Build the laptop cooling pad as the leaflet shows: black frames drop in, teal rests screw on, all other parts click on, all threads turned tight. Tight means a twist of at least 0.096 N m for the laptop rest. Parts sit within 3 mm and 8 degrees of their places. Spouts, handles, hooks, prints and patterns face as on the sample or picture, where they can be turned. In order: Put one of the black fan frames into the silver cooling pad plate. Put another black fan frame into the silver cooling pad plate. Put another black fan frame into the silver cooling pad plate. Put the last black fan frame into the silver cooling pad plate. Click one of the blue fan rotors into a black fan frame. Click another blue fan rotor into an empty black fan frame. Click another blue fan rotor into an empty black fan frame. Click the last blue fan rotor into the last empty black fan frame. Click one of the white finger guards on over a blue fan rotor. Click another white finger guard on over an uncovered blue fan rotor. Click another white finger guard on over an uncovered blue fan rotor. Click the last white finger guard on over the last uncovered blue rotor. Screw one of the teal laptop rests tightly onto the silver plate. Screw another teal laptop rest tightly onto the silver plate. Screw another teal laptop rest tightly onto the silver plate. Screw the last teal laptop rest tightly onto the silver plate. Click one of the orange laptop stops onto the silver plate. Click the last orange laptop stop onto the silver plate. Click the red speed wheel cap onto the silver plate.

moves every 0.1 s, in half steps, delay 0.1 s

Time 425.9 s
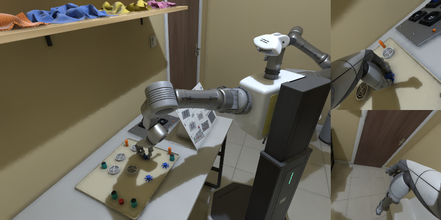C529 R697614623500600500455500589104t509490633i525612635m507613635r489613631e761615552 L463699472500600501586500449021t515468634i526431636m507432635r489457571e493578409

L500500498t500495499i499504499m500501499r500500499
Lt501490497i498505498m500502498r500500497
Lt501488496i498506497m500504498
L500496500t501488497r500500497
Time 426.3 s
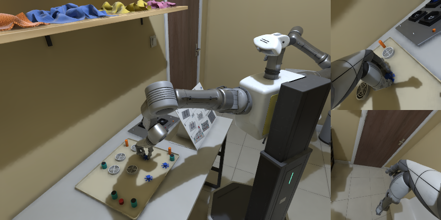C529 R697614623500600500455500589104t509490633i525612635m507613635r489613631e761615552 L463699472500600500586500449019t515468635i526431636m507435635r489456570e493578409

L500482502t501488497r500500497e510498486
L496466508500502500500t501488497i499508498r500500497
L488456524500504500500t501490497i499507498m500502499r500500497
L480454544500506500500t501492498i499506499m500501500r500499497
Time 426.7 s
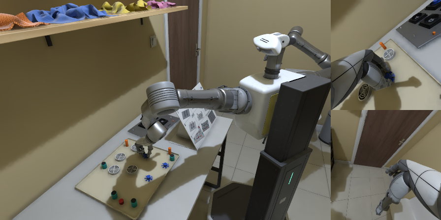C529 R697614623500600500455500589104t509490633i525612635m507613635r489613631e761614552 L463695473500600500586500449018t516468634i526430636m507436634r489456566e495577406

L472458570500510500500t501492498r500499497
L468466590500514500500t501492498r500499497
L472476600502516500500t501492498r500499498
L478482604502518500500t501491497m500502499
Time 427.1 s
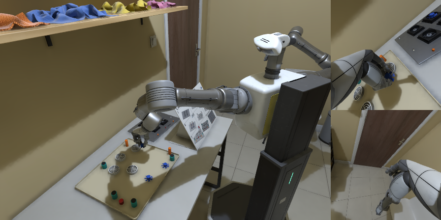C529 R697614623500600500455500589104t509490633i525612635m507613635r489613631e761614552 L457686488500600499582500443019t516468634i526430636m507435635r489455562e492577411

L486488606502520500500t501492498m500501499r500499499
L496492606502520500500t501492498r499499499
L508496606502522500500t501491498i499507498m500502499
L518498606502522502500t501492498i499506498m500501500
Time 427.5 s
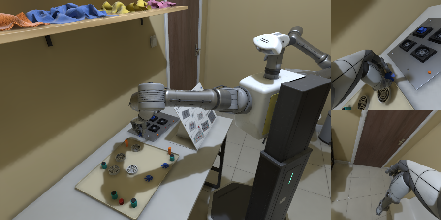C529 R697614623500600500455500589104t509490633i525612635m507613635r489613631e761615552 L454684511500600500573500431019t516468634i526430636m507435634r489454561e482583424

L528498604502522502500t501491498e468524574
L540498600500522500500t501491498m500502500
L550498594500520500500t501490497i499507498
L560502590502520500500t501490497
